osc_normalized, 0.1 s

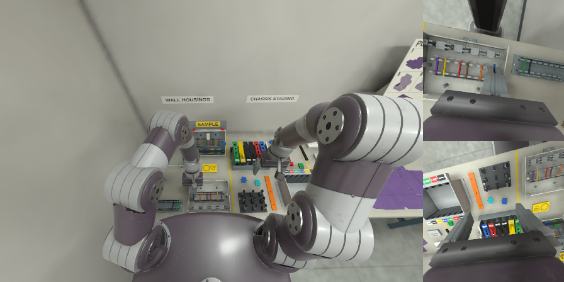R 321 -239 255, 0 0 -100, 0 100 0, 94. L 285 88 77, -43 1 -90, -1 100 1, 4. Base. Head 0 52. Camera 17 -1 846, 62 0 -78, 0 -100 0

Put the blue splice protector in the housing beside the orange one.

[0.000, 0.000, 0.000, 0.000, 0.000, 0.000, -1.00, -0.002, -0.010, -0.062, 0.000, 0.000, 0.000, 1.00, 0.000, 0.000, 0.000, 0.000, 0.000]
